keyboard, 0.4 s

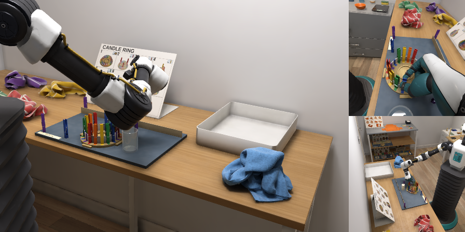R -199 490 1200, -34 87 -34, -68 2 73, 0, tips 16 37 124, 17 58 126, 6 45 63, -10 43 56, -22 41 51. Base. Camera 586, 1 36 93, 100 -3 0

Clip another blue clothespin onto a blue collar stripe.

> z14 thumb -1 -10 0 index -1 11 0 middle 0 0 4 ring 0 -3 5 little 0 -2 5
